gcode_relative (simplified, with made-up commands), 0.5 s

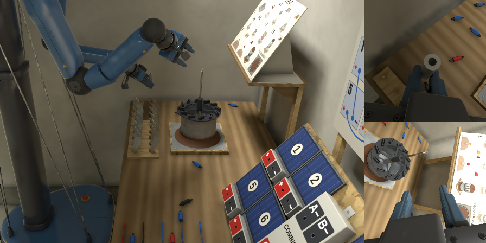R 566 -161 448, 52 62 -59, 48 36 80, 46. L 428 261 155, 56 43 -71, 61 -79 0, 17. Base. Camera 451 -1423 893, 8 87 -49, 100 -6 4

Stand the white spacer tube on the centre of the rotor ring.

T2 G91 G1 X61.4 Y-76.1 Z74.5 A0.1 B-0.1 C-12.0 S0.1
